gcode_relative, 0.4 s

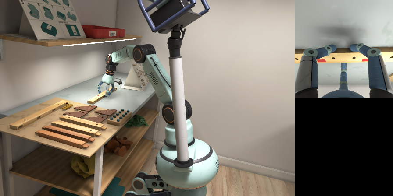R 531 -311 17, 14 0 -99, 50 87 7, 50, tips 0 -31 145, 26 11 145, -35 19 147. Base. Camera -146 1157 534, 23 -92 -31, -95 -28 12

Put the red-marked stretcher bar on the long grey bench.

G91 G1 X0.0 Y0.0 Z0.0 A0.0 B0.0 C0.0 S68.6
M100 (thumb) 0.0 -8.6 1.0
M100 (index) 8.7 7.0 0.8
M100 (middle) -0.6 1.3 -0.1
